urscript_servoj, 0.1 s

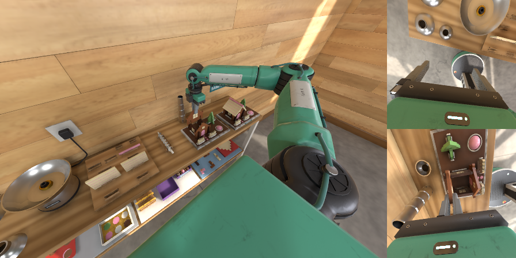R joints 98 67 -101 102 -88 85 -53, 563 -425 152, 1 0 -100, -100 6 -1, 8. L joints 105 73 -81 119 -74 108 -131, 449 373 315, 0 0 -100, 0 -100 0, 110. Torso joints 607. Base. Camera 117 -51 600, 54 -44 -71, -63 -78 0
servoj([1.7143, 1.1780, -1.7665, 1.7717, -1.5373, 1.4920, -0.9212]) # right
rq_move(238) # right
servoj([1.8326, 1.2688, -1.4151, 2.0771, -1.2942, 1.8827, -2.2826]) # left
rq_move(0) # left
set_torso([0.607])
set_base([0.000, 0.000, 0.0000])

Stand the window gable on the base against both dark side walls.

servoj([1.6874, 1.1762, -1.7733, 1.7702, -1.5527, 1.4623, -0.9192]) # right
rq_move(240) # right
